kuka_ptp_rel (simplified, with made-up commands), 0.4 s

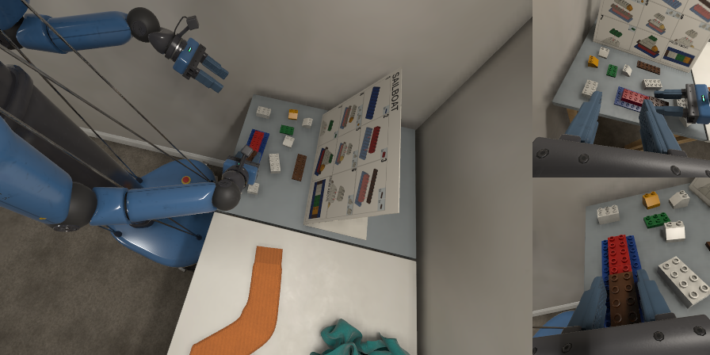R joints -5 -14 96 57 -62 98, 412 -22 798, 33 77 -54, 92 -39 1, 41. L joints 0 -45 141 25 -44 157, 341 147 950, 77 -30 -56, -29 -95 12, 50. Torso joints 695. Base. Camera 386 -413 1512, 9 40 -91, 99 -11 5

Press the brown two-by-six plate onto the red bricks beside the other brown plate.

R: PTP_REL {A1 0.11, A2 -0.01, A3 1.38, A4 -0.51, A5 -0.85, A6 1.23}
R: GRIP(50.0)
L: PTP_REL {A1 -0.08, A2 0.06, A3 -0.09, A4 -0.08, A5 0.04, A6 0.09}
